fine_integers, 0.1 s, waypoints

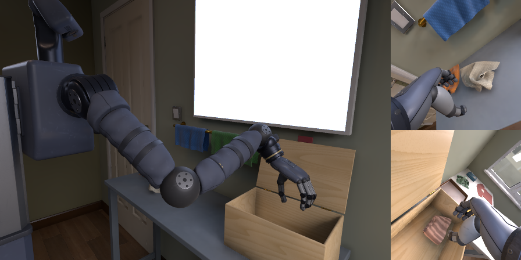R 453 -649 197, 1 -4 -100, 6 -100 4, 42, tips 14 19 124, 21 75 125, 4 75 125, -13 76 122, -27 77 110. L 464 135 167, 8 -3 -100, -99 14 -9, 65, tips 15 -8 125, 21 -87 126, 4 -88 125, -12 -88 122, -28 -91 109. Camera -224 -815 506, 77 62 -15, 63 -77 1
45266,-64884,19673,31000,1000,131,4154,1445,1867,12412,2140,7506,12543,395,7536,12538,-1281,7557,12200,-2708,7719,10958,46449,13455,16744,-20322,23380,-1191,6492,1504,-755,12451,2082,-8705,12558,410,-8788,12534,-1204,-8832,12168,-2773,-9055,10877

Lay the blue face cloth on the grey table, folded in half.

45157,-63209,21455,31000,1149,139,4147,1501,1954,12413,2136,7512,12540,395,7437,12538,-1279,7565,12197,-2702,7737,10957,46896,13302,18032,-20318,23367,-1221,6411,1509,-697,12446,2084,-8624,12558,408,-8708,12533,-1207,-8757,12168,-2780,-8913,10955
